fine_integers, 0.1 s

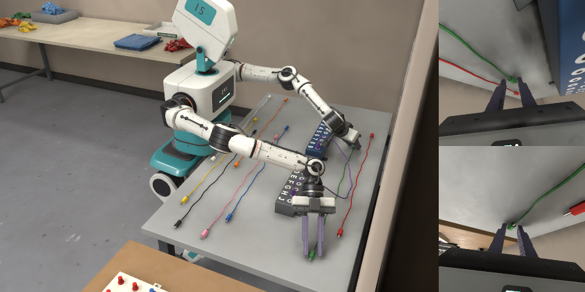R 674 -473 18, 25 -66 -71, 94 35 0, 31. L 672 213 20, 30 64 -71, -91 42 0, 33. Base. Camera 817 -1352 923, -39 76 -52, 89 45 -2
67352,-47302,1840,13848,20045,-5769,3053,67224,21277,2038,-13112,20398,5411,3257,0,0,0

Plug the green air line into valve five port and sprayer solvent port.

67329,-47299,1566,13857,20041,-5751,3053,67213,21284,1647,-13118,20404,5399,3257,11,-2,0
